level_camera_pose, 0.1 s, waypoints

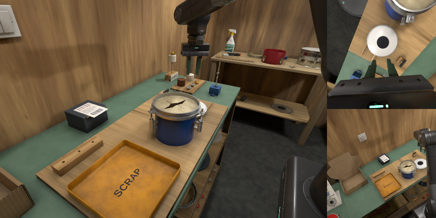R 135 234 754, 1 100 0, -100 1 -9, 30. Base. Camera 1230, 1 49 87, 100 -2 0
R534559438501600500400501491030 B500500500

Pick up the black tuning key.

R517571449500600500403500526024
